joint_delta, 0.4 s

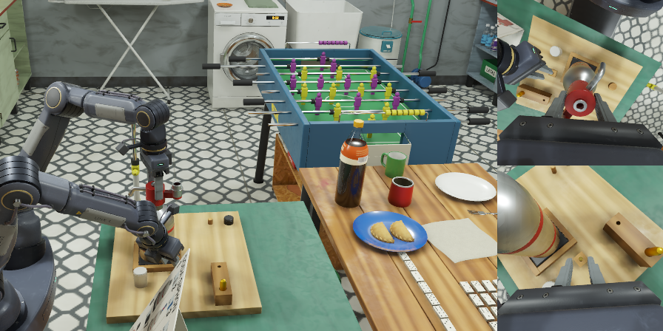R joints -14 25 -3 101 4 36 131, 514 -85 97, 29 39 -87, 81 -59 0, 28. L joints -24 34 16 64 -25 96 56, 477 34 252, 0 0 -100, -31 95 0, 51. Torso joints 404. Base. Camera 499 -1351 1041, 15 88 -46, 99 -14 5

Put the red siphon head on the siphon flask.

L549511588502457511020490
